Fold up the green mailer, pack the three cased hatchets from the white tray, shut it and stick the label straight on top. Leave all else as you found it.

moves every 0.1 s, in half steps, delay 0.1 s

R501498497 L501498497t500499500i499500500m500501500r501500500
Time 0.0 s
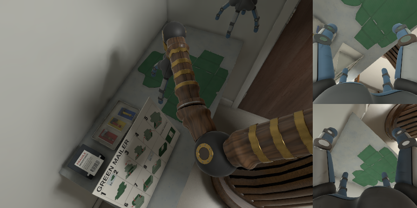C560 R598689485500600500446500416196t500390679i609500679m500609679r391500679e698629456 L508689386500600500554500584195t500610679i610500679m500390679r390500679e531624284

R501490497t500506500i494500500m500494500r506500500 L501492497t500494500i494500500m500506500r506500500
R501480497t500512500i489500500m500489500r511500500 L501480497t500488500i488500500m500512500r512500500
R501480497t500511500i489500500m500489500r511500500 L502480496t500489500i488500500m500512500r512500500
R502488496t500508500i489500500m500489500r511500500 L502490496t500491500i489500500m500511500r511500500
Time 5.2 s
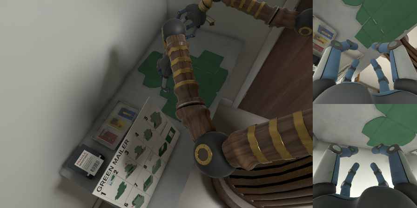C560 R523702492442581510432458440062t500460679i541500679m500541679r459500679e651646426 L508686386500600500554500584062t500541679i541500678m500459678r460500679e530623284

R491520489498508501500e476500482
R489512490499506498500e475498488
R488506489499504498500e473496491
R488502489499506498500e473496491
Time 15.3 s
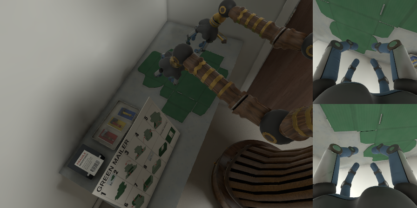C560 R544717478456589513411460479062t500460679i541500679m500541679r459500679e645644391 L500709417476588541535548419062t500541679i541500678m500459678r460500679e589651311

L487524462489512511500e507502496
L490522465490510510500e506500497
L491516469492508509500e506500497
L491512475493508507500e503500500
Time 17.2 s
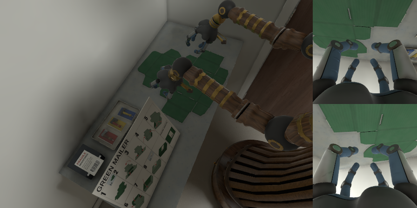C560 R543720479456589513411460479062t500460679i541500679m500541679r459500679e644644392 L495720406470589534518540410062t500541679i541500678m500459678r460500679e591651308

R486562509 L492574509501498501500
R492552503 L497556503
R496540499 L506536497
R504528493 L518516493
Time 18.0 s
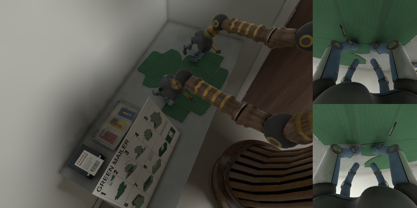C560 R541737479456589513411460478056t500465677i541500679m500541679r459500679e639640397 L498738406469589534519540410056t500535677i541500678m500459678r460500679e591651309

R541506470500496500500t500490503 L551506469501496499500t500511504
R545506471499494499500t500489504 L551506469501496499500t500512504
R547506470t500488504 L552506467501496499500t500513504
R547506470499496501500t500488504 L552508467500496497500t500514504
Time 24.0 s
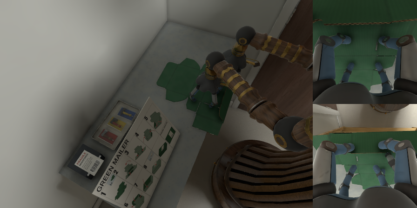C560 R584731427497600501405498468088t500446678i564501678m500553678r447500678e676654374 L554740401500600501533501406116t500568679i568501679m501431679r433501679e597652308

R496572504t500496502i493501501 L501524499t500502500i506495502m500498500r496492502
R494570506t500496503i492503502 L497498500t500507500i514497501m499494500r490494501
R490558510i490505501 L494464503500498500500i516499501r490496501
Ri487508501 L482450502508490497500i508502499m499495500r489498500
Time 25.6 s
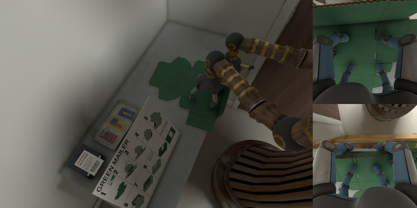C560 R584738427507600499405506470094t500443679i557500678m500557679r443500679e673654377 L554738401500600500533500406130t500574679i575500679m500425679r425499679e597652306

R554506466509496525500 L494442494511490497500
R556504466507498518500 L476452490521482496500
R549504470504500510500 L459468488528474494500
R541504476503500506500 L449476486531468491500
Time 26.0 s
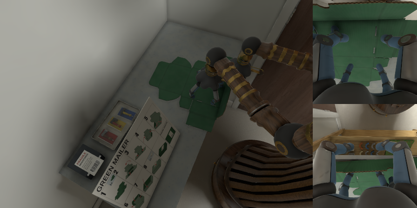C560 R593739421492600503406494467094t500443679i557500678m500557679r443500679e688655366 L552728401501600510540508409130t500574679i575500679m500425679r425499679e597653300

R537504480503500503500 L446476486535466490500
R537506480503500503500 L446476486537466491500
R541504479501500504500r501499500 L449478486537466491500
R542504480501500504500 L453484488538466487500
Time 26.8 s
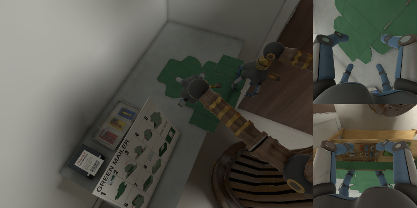C560 R606733415485599507406488467094t500443679i557500678m500557679r443500679e703653355 L529720398500579561582534455130t500574679i575500679m500425679r425499679e597655277

R476422519499500493500 L465518496535474479500
R461440526497500492500 L466518495535474479500
R442464533494500492500 L472514495530478481500
R422488541493500490500
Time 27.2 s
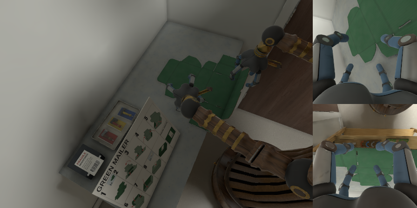C560 R601719419489599506406492467094t500443679i557500678m500557679r443500679e696654360 L522723398499564577593528478130t500574679i575500679m500425679r425499679e598655275

R424516540494500489500 L500504500504498499500
R451552527497500492500
R477578511497500494500
R493588501
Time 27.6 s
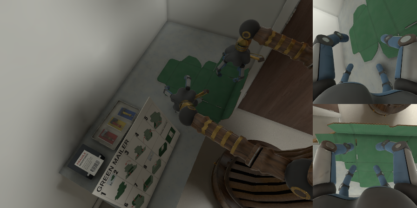C560 R586726428498600501405498468094t500443679i557500678m500557679r443500679e677654374 L520724398498558581595526484130t500574679i575500679m500425679r425499679e598655275

R499578499
R503552497
R504532499 L500498500
R503526500
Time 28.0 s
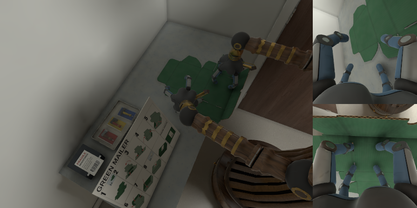C560 R585739428499600500405499468094t500443679i557500678m500557679r443500679e675654375 L520724398498558581595526484130t500574679i575500679m500425679r425499679e598655275

R501528499
R504528499i499501501r499500500
Rm499500501
Ri499501502r499501501
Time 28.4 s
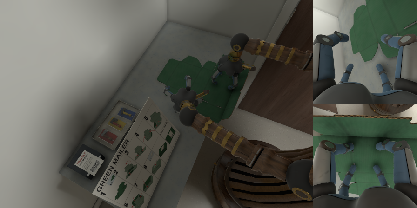C560 R585740428499600501405500468094t500443678i557499678m501556678r444499678e674654376 L520724397498558581595526484130t500574679i575500679m500425679r425499679e598655275

Rt500501501
Ri499502502m499501501
hold
L501500501
Rt500501501i499502502
Rr498502501
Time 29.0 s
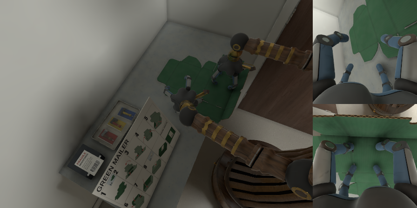C560 R585740428500600500405500468094t500443679i557499679m500557679r444500678e674654376 L520724398498558581595526484130t500574679i575500679m500425679r425499679e598655276

Rm498501501
Rt500501501
L500500503
R507526496509500517500i499502502 L499502510500502500500
R510522496517500531500 L496502518500504503500
R513520496521500541500i498503502r498502501 L496502521500506503500
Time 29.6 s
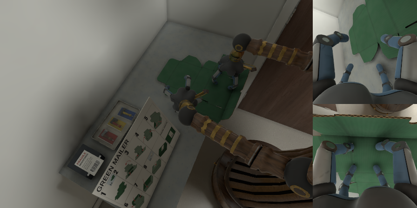C560 R585739428494600503406495468094t500443679i557499679m500556679r444500679e676654374 L520725399499558581595526483130t500574679i575500679m500425679r425499679e597655277

R513520496521500541500 L496502524499506501500
R507520499516500530500t500502500 L499502544
L505500569
Rr499501501 L508500581
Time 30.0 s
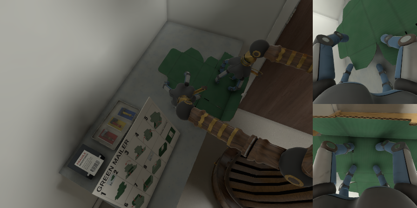C560 R587738427473595514409479466094t500444679i556501679m499557679r443501679e692655363 L520725407501558581594527480130t500574679i575500679m500425679r425499679e595655284

Rt500500499i500502501 L508500581
Rr499500501 L509500579
R494522503503502503500i500501501 L510498575500500503500
R493524504496502490500m501500500 L512496548500504506500
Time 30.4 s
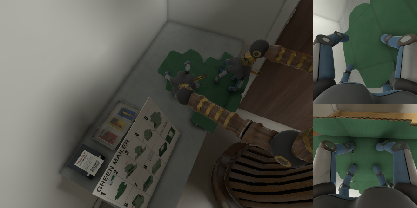C560 R586739427473595513408479466094t500444678i556501678m499557679r442500679e692655363 L521725424501559581594527480130t500574679i575500679m500425679r425499679e592654297

R492528506490500476500 L511494520500508508500r501501500
R490532504486498469500t500500501i502498503r501502500 L510496501500510508500
R492532503484498468500t500499501i503497503 L513492499500512508500t500503500i502500500m500498500r499501500
R497532503489498477500r502503500 L523480491502522518500t500504500i503500500m500497500r498500500
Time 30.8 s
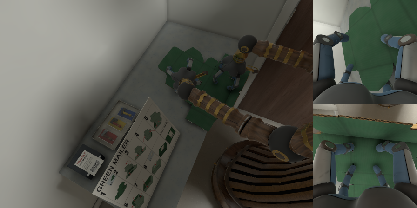C560 R584739428495600502405496468094t500444679i555502678m499556679r442498679e677654374 L524724428503559581590533473131t500575679i575500679m500425679r423501679e592653300

R504530499m501500500r501504501 L537464483502536527500t500502500r499499500
Ri502498502m500501500r500505501 L547458476503542531500t500505500i505500499m500495499r496499500
Ri502497502r500506502 L549458473506542531500t500503500i503500499m500497499r499499500
R508528494 L554466466506542531500t500507500i507500500m500493500r495499501
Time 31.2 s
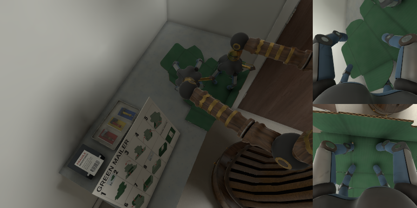C560 R584740428498600500405498469093t500443679i557502679m501556678r443497678e674654376 L532717424511558580573550454139t500579679i579500679m500421679r416501678e593654295

Rm499501501r500507502 L558472459506544531500t500502500i502500500m500498500r502499501
Ri502496502r500508502 L559474457507544532500t500506500i507500500m500493500r499499501
L561476456509544531500t500502500i502500500m500498500r505500501
Ri502495502r500509502 L562486452509544531500t500507500i507500500m500493500r501500501e505500446
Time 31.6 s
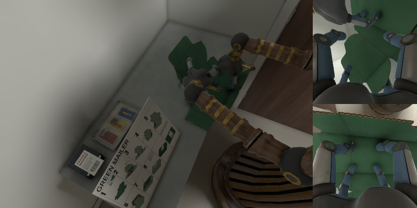C560 R584740428498600500405498469093t500443679i557502679m501556679r443497679e674654376 L545710413523559578537568437151t500586679i585500679m500415679r406500678e597655281

Rm499502501 L561494447510544530500t500502500i502500500m500498500r507500501
Rm499502500r499508501 L559506443511544531500t500506500i507500500m500493500r504500502
Ri502495502 L556516440511542531500t500502500i502500500m500498500r509500502
Ri502495502r499505501 L553524440509540531500t500507500i507500500m500493500r504500502
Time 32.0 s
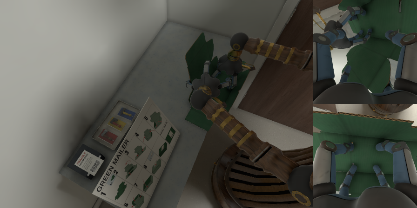C560 R584740428499600500405499469095t500443679i556501679m500557679r444502679e674654376 L556711402531559574504577437161t500590679i590500679m500410679r402500678e598654271

Ri502495502m500500499 L552528445509536534500t500511500i511500500m500489500r499500503
Rm500499500r499501502 L549540450504528541500t500515500i516500500m500484500r491500502
Rr499501501 L544548456502516544500t500506501i501500500m500499500r501501501
Rr499500501 L528538474499506533500t500489500i489500500m500511500r499501500
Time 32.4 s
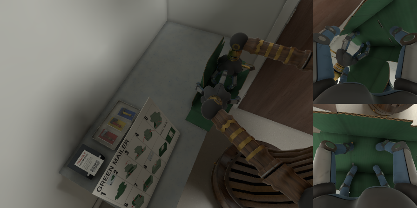C560 R584740428499600500405499468095t500443679i556500679m500557679r444505679e674654376 L567719389527566570464575444189t500605679i604500679m500396679r394499679e600651253

Ri503495501r499499501 L510524493496500518500t500482500i489500500m500511500r499501500
Ri503496502r498498501 L500520503494498509500t500487499i490500499m500510499
Ri504497502r498497501 L497518506493496504500i496500499m500504499
Rt500501500 L496516507i494502500m500504499
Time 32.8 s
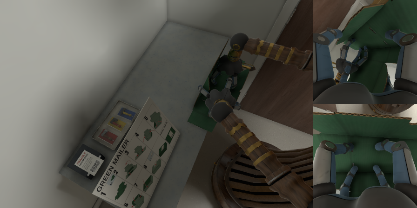C560 R584740428499600500405499468095t500443679i556498678m500557679r444505679e674654376 L567723388521569569458570442157t500588679i594497678m500411679r393500679e600650250

Ri504498502r497496501 L493512507499498499500t500505500i493503502m500503500r504500501
Rr497495501 L492512509t500504501i486504503m500508501r510500503
Ri504499502m501500500r497494501 L490510510501498499500t500501501i483504503m500510501r512500502
Ri505499502r497493502 L490510510503498497500t500498501
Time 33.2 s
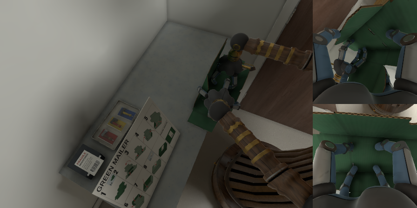C560 R584740428499600500405499468095t500442679i556498678m499556679r444505678e674654376 L566724389523570568460570441155t500591680i596495677m500417679r396500680e600651253

Rt500502501i505500502r497492502 L490514510t500496500i482505502m500507500r510500501
L492514511503496500500t500495500i481506502m500507500r510501501
Rr496491501 L492516511503496500500t500495500i480507503m500508500r511501502
Rt500503500i506501502r496491501 L490516510503496500500t500493500i478507502m500509500r512501501
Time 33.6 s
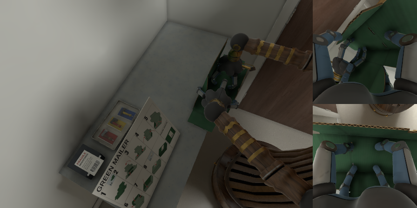C560 R584740428499600501405499468095t500442680i556498679m500556678r444502679e674654376 L565724390527568568464573442138t500585680i588492677m500427679r406499681e599652257

Rm501501501r496491502 L490518510503496503500t500492500i478508502m500509499r514501501
L494534509t500503499i503507501m500484500r506501498
Ri506501503 L496540504501496504500t500508499i505505501m500481500r504501497
Ri506502502r496496501 L497534503t500516499i504506500
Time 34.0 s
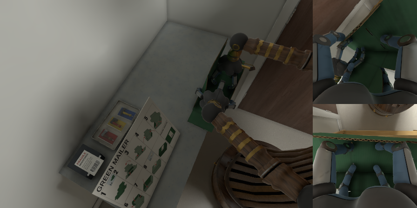C560 R584740428500600500405500468094t500443679i556498679m501557679r444498679e673654376 L563728390527568569465573442126t500571679i585497679m500425680r413499680e599652258

Lt500523500i502505500r503502498
Rr497497501 Lt500529500
Rt500501500r497498501 Lt500533500r505502500
Ri507501503m501499500 L501520504t500537499
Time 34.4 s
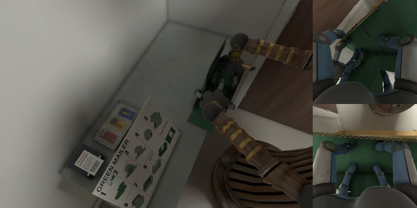C560 R584740428499600501405499467094t500444679i556500679m500558679r443497679e673654376 L563729390525569568465572440133t500567677i588502679m500414679r412500677e599652259

Rr498499501 Lt500540498i499500500r505502501
Rr498500501 Lt500543497i498499500r506501502
Rt500500499i507501503 Lt500546495i498498500
Lt500547494i498497500
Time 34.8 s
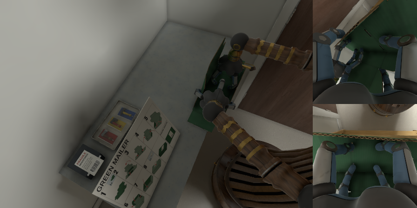C560 R584740428499600500405499467093t500445679i556500679m501557679r442498679e673654376 L563728391525569568465572440136t500570678i588503679m500414679r412502678e599652259

Rt500499500i508501503r498501501 Lt500548493i497497500r507499501
Rm499499500 Lt500550492i497497500
Rm499500500r499502501 Lt500551491r507498501
Lt500552491r507497501
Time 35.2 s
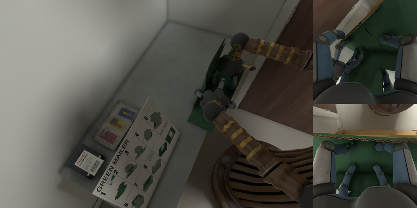C560 R584740428499600500405499468093t500445678i556500679m500557679r442498679e674654376 L563728391525569568466572440138t500572678i587500679m500414679r413503679e599652259

Rt500498501r499502501 Lt500553490
R506528497r499503501 Li497498501r507496501
Ri509501503 Lt500553490
Rt500497501 L497530497506504497500t500553490
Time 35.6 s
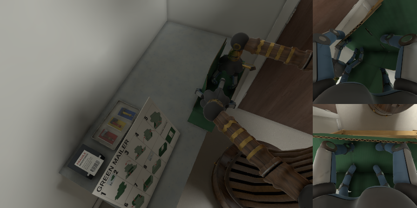C560 R585740428499600500405499468092t500445679i556500679m500557679r443498679e673654376 L563728391525569568466572440140t500574678i587500679m500414679r415501679e599652259

Rr499503501 L496530499503504494500t500552489r505497500
Rt500496501 L493532499501502490500t500552489
Rr500504501 L493532499500502489500
R507508499500500503500t500490500i515500502m500505499r494504500 L494534497501502490500i495498500
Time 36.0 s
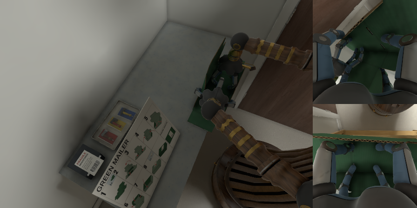C560 R585740428499600500405499468092t500445679i556500679m500557679r443499679e673654377 L563727392528569567469572438142t500575678i589501679m500414679r415499679e599653261

R510470499499502504500t500486500i519500501m500510499r490504500 L496534496501502493500r504500501
R511432500496504504500i520499501m500508500r490502500 Li492497500
R513412501496506504500t500498500i513498499m500504500r496499500 Li490497500r503502501
R516420507496496507500t500498500i513497498m500505500r496498500 Li490497500
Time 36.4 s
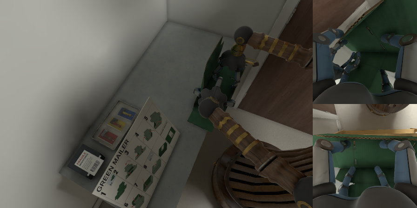C560 R586727429496600498404496472114t500432679i572502681m500565679r434502679e677655375 L562727392529570565471572437142t500576678i589501678m500414679r414498679e599653263

R521438518496478510500t500493500i515497497m500510500r492498500 Li490497500r504502500
R527456530497466514500t500487500i519497497m500515500r486499500 Lr504502500
R530466535499458518500t500484500i513499499m500517500r483499500 Lr504503500
R530468538497454520500t500483500m500518500r482500500 Li497499501
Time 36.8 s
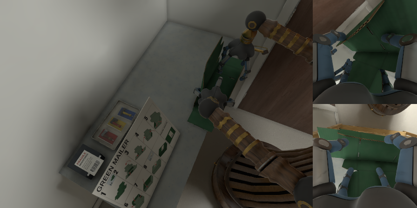C560 R591717433488599494412487455134t500423679i589499678m500576679r424500679e680655373 L562727392530570565471572437142t500576678i582499678m500414679r414498679e599653263

R530470538497454520500t500485500i507501501m500518500r482500500 Li498499501
R529472537499456518500t500484500i510501501m500518500r482500499 Li499499501r504503500
R526474537499458518500t500488500r486500499 Li500500501
R526486542496462516500t500491500r490500499 Li501500500
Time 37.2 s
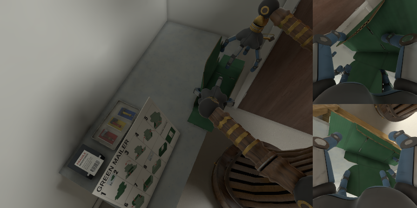C560 R597710441476596487435474428178t500402679i600500679m500599679r403500679e682655373 L563727392530570565471572437143t500576678i582499679m500414679r413499679e599653264

R523502551493468513500r492500499
R517526559487476510500t500500499 L499534490507502499500i501501500r505503501
R513556569483488503500t500502500 Li501501500
R507554558484496499500r500500499
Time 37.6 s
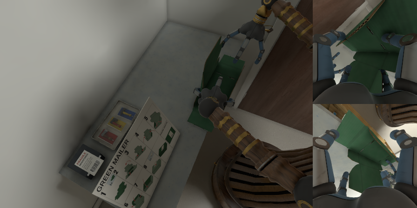C560 R602713452472592473456463418186t500397679i603500679m500602679r394500679e678654381 L563727392530570565471572437143t500577678i585499679m500414679r413500679e599653264

R502526527r503500500
Li500501500
R499498496
hold
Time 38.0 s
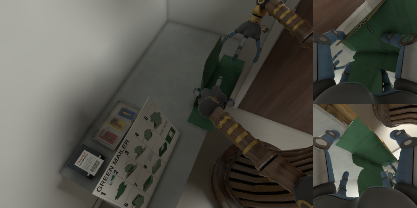C560 R603718458472591468456459420185t500398679i603500679m500602679r396500679e672652389 L563727392530570565471572437143t500577678i586500679m500414679r413501679e599653263

Rr501500500 Lr505501500
R497502500500500500500
R496504501
R494502500
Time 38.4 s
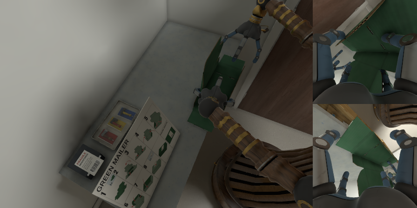C560 R602718458472591468456459420185t500398679i603500679m500602679r397500679e672652389 L562727393530570565471572436143t500577678i586500679m500414679r414501679e599653264

hold
hold
R499504496
R489520486 Lr505500501
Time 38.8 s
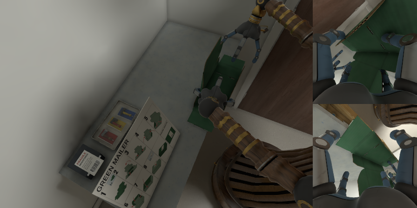C560 R602719458472591468456459420185t500398679i603500679m500602679r397500679e672652389 L562727392530570565471572436143t500577678i586500679m500414679r414501679e599653264

R477536472500500497500
R473544465
R474540466500502497500t500502500i497500500m500498500r504500500
R484526479501502499500t500508500i491500500m500492500r509500500
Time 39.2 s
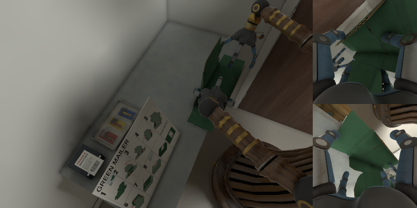C560 R598726452474591468455459420185t500398679i603500679m500602679r397500679e672652388 L562727392530570565471572436143t500577678i586500679m500414679r414500679e599653264

R494512494504502501500t500511500i488500500m500489500r513500500
R499506499t500509500i488500500m500489500r512500500 Lr505500500
R496504499504502501500t500506500i488500500m500489500r513500500
R496504499t500505500i488500500m500489500r513500500
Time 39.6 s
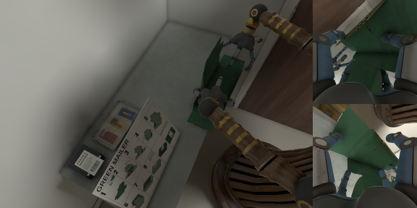C560 R596729451473592470454461420162t500409679i589500679m500590679r411500679e673653386 L562727392530570565471572436143t500577678i586500679m500414679r414500679e599653264

R497504497504500501500t500505500i488500500m500489500r513500500
R497504500504500501500t500507499i488500500m500489499r499500500
R497504500503502503500t500508500i501500500m500489500r496500500
R497504497t500509500m500488500
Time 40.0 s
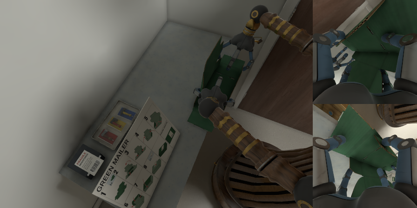C560 R596730451472592473454463419141t500417679i576500679m500577679r420500679e674653385 L562727392530570565471572437143t500576678i586500679m500414679r414500679e599653264

R499504496501500501500t500509500m500488500 Lr504500500
Rt500509500m500488500
R499502499t500508500m500488500 Li499500499
R499504499501502501500t500510500m500488500
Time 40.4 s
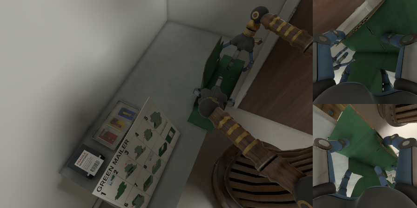C560 R596731451471592474454463419115t500428679i582500679m500563679r416500679e674653384 L562727392530570565471572436143t500576678i586500679m500414679r414500679e599653264

Rt500511500m500488500
R499502499t500512500m500488500 Li499500500
R497502497t500512500m500488500
Rt500512500m500488500 Li499500501
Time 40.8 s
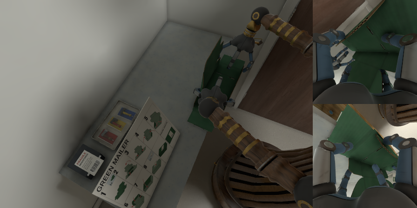C560 R596731451470592475454463419087t500442679i582500679m500548679r416500678e675653383 L562727392530570565471572436143t500576678i586500678m500414679r414500679e599653264

R497502497499500501500t500512500m500488500
R496502496497500503500t500512500m500488500
Rt500512500m500494500
R497502497499500501500t500513500m500494500
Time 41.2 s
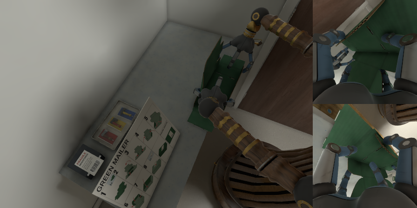C560 R595732450469591473454461420058t500457679i582500679m500534679r416500678e675653383 L562727392530570565471572436143t500576678i586500679m500414679r414500679e599653264

R496502496496500501500t500502499i495500500m500496498r505500500
R494500494494500503500t500506496i482500500m500485493r519500500 Lr503500500
R494498494492500503500t500513491i466500496m500474485r534500497
R493498493492498503500t500521488i457501492m500468480r542500493
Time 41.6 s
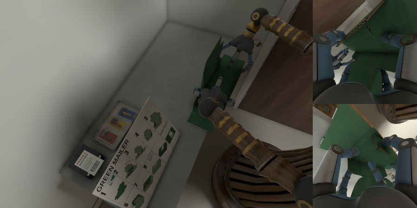C560 R595732449468590470455458421038t500467676i574499679m500524675r426500679e674653384 L562727392530570565471572436143t500576678i586500679m500414679r414500679e599653264

R493496493492498503500t500515492i467501493m500478486r532500494
Rt500516495i474501492m500482492r526500492
Rt500512499m500489500r516501495
Rt500509499i494501498m500492500r507501498 Lr503500501
